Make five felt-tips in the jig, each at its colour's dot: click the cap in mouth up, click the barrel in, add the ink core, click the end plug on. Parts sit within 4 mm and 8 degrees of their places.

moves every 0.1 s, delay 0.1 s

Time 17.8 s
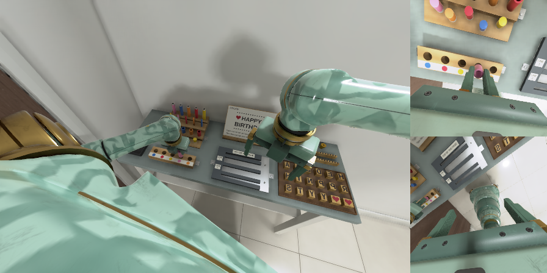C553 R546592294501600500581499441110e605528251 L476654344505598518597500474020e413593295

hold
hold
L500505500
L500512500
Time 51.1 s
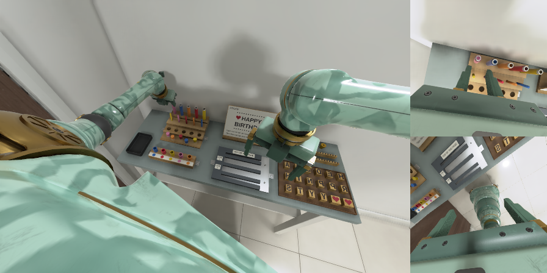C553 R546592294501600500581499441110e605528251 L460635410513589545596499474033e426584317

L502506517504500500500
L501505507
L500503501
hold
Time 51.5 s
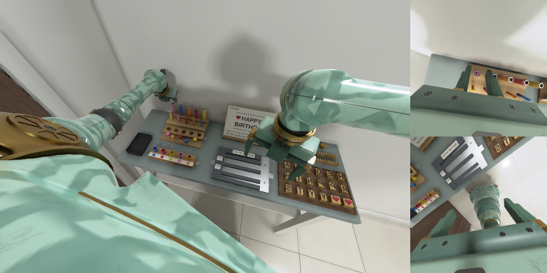C553 R546592294501600500581499441110e605528251 L461637417513587548596500474033e433582321

hold
hold
L501504500
L501510500
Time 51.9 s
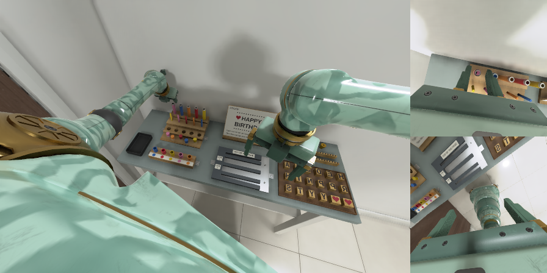C553 R546592294501600500581499441110e605528251 L461637417513586549596500474033e433583321

L501516500
L500519499
L499516500
L500512500
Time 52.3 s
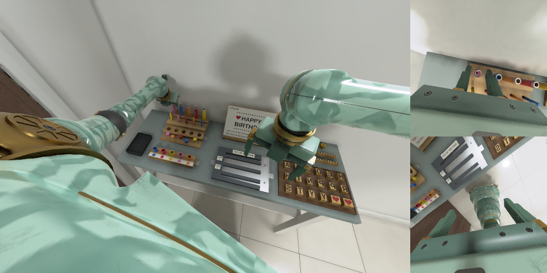C553 R546592294501600500581499441110e605528251 L461645417513587548596500474033e435584321

L500505500
L500501499
hold
L499499499500500500467
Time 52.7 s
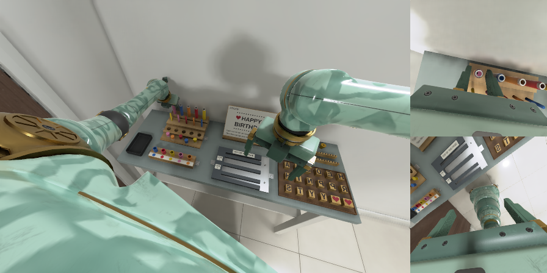C553 R546592294501600500581499441110e605528251 L461647417513586548596500474033e437584321

hold
hold
hold
L500496500
L500489500
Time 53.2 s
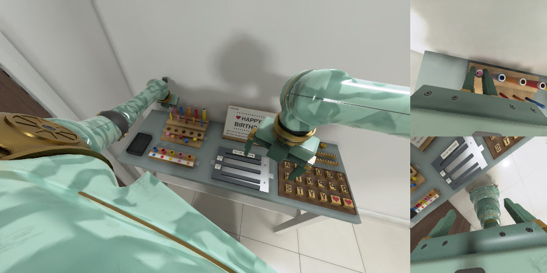C553 R546592294501600500581499441110e605528251 L461647417513586548596500474017e437584321

L500476500
L500462499e488495499
L501455495
L502456488
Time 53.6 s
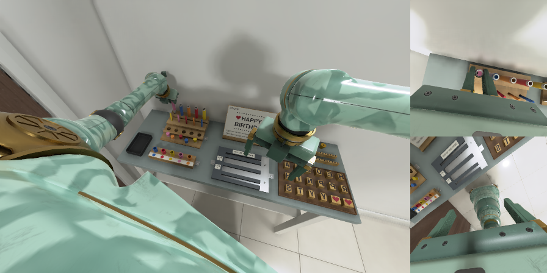C553 R546593294501600500581499441110e605528251 L461637417513586549597500474017e433583321

L505467476
L508485462
L510499452e472508475
L511504447e475508473
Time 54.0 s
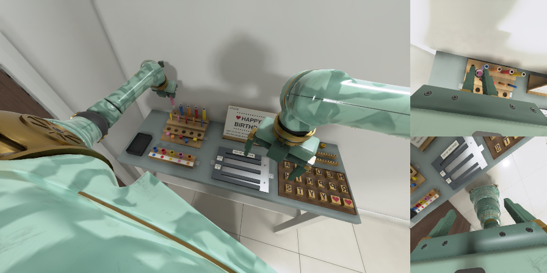C553 R546593294501600500581499441110e605528251 L463623407513586549597500474017e422582316

L512506446e477506473
L512507446e480505474
L512508445e483506474
L512507446499499499500e486507475
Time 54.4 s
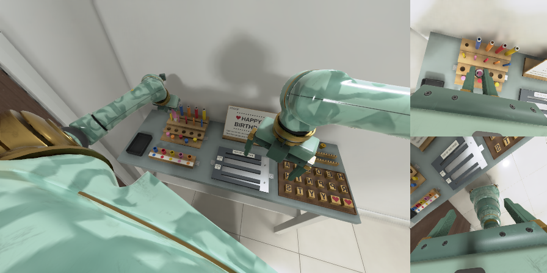C553 R546593294501600500581500441110e605528251 L468625384513586549596500474017e412585304

L512507446e489508474
L511507446e492509474
L511507448e495510474
L510508452e497511475
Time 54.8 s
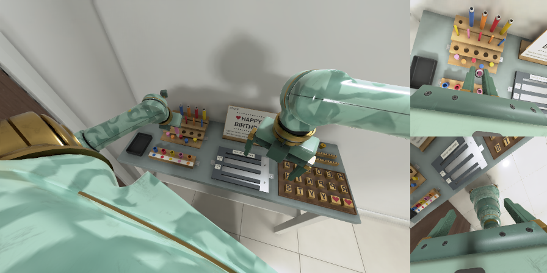C553 R546593294501600500581499441110e605528251 L473628361513586549597500475017e406588293

L508511464e500510479
L505517479
L502516491
L500509497
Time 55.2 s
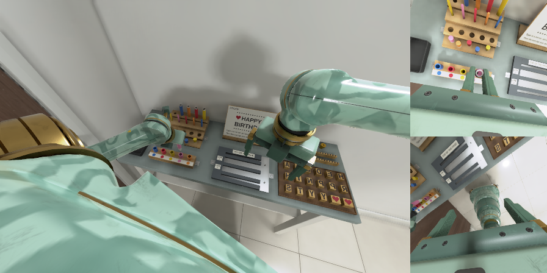C553 R546592294501600500581500441110e605528251 L477633345513586549597500475017e406592284

hold
hold
hold
hold
L500505500
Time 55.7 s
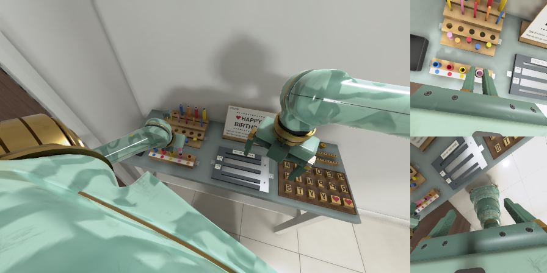C553 R546592294501600500581499441110e605528251 L477636345513586549597500475017e406593283

L499510499
L499514499
L500515500
L500516500
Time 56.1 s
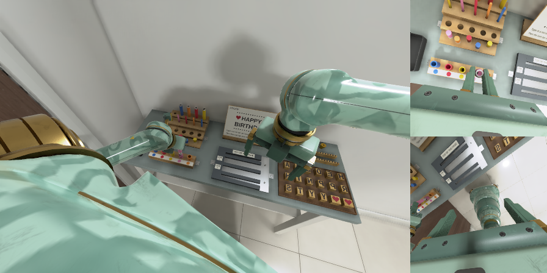C553 R546592294501600500581499441110e605528251 L476640345513586549597500475017e406593282

L500517500
L500518500e503505494
L500520500
hold
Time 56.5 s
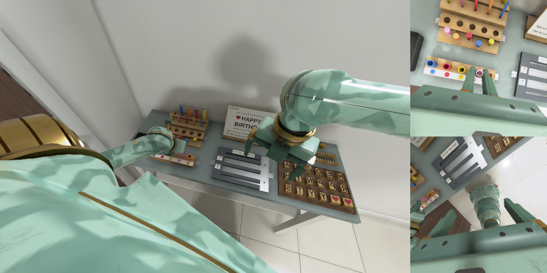C553 R546592294501600500581500441110e605528252 L476645345513586550597500475017e407594281

L500510500
hold
hold
L500505500499500500510
L500501500499500500514
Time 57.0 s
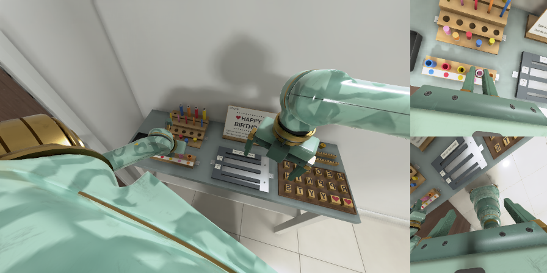C553 R546592294501600500581500441110e605528252 L476645345513586550597500475017e407595281

L500499501
L500496500
L500491499
L500483500
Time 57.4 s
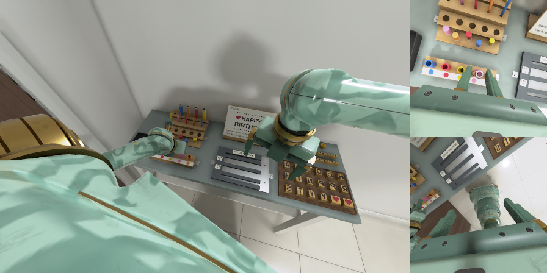C553 R546592294501600500581499441110e605528251 L476645345513586549597500475031e407594280

L500475502
L500470506e498495510
L499477518e502495515
L498489532e505495521
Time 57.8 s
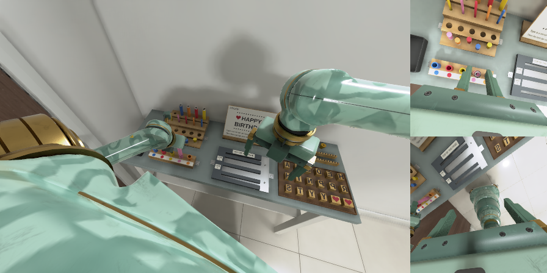C553 R546592294501600500581499441110e605528251 L476636346513586549597500475031e406592283

L497497545e508495526
L496500551e512496528
L496500554e514496528
L496500554e517497527
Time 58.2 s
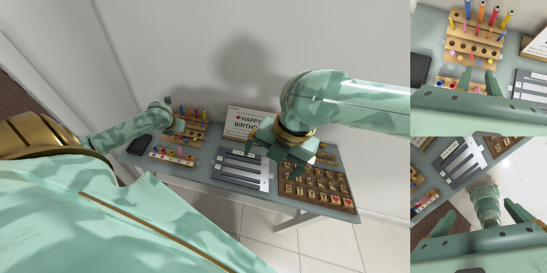C553 R546593294501600500581499441110e605528251 L475633364513586549597500475031e410590294

L496500555e520497527
L496500554e523497527
L496500554e527496527
L497500553e530495527
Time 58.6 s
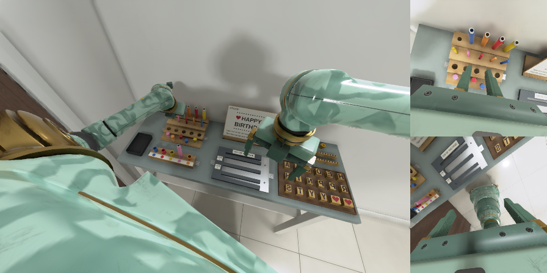C553 R546592294501600500581499441110e605528251 L474633388513586549597499475031e419589307

L497500549e530493526
L497501543e529492524
L498507530
L499512517
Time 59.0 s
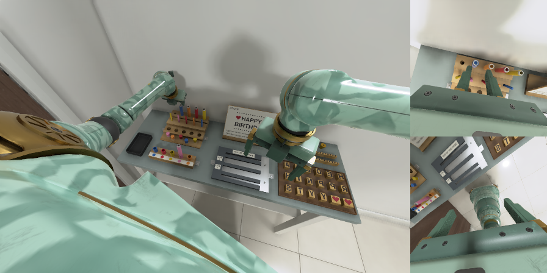C553 R546593294501600500581499441110e605528251 L472634409514587548597499475031e432586318

L500509507
L500504501
hold
hold
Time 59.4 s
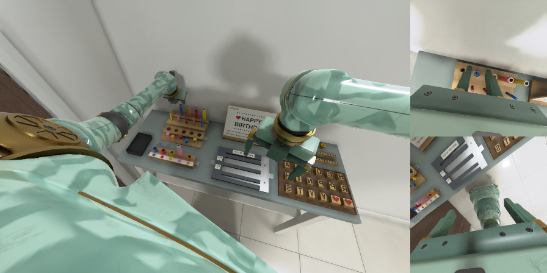C553 R546593294501600500581499441110e605528251 L472637414513586549597499475031e436585321

hold
L500504500
L500510500
L500516499
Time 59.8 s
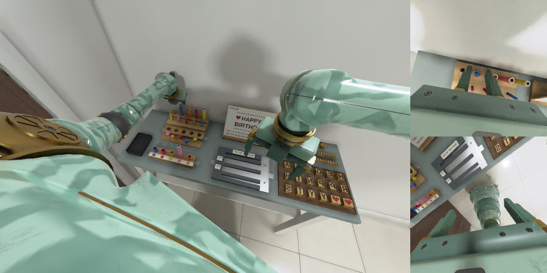C553 R546593294501600500581499441110e605528251 L472640414513586549597499475031e437586321

L500518499
L499516500
L500511500
L500506499
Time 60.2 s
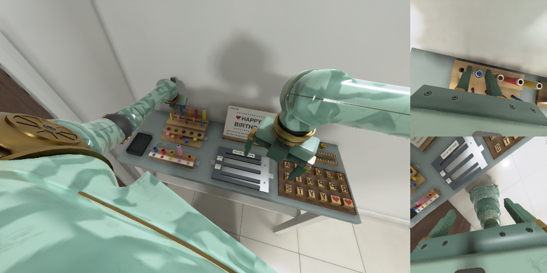C553 R546593294501600500581499441110e605528251 L472646414513586549597499475031e439587320

hold
hold
L500499500500500500469
hold
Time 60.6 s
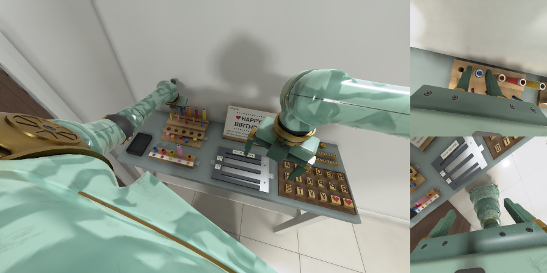C553 R546593294501600500581499441110e605528251 L472647414513586549597499475017e440587320

hold
hold
L500498500
L500492500
L500482500
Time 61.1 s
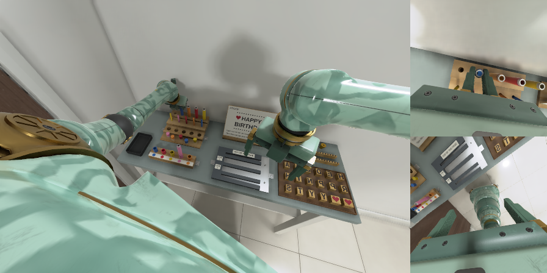C553 R546593294501600500581499441110e605528251 L472647414513586549597499475017e440587320

L500468499
L499457498
L496455491
L491460482e474495492
